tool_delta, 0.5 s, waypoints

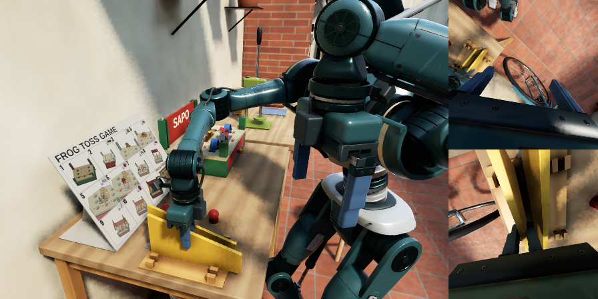R -84 483 542, 1 100 0, 27 0 96, 15. L 137 209 334, 0 100 -1, 24 0 -97, 110. Base. Camera 563, 0 40 91, 100 -1 0

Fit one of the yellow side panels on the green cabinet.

R500500500500500500485 L500500500 B500500500
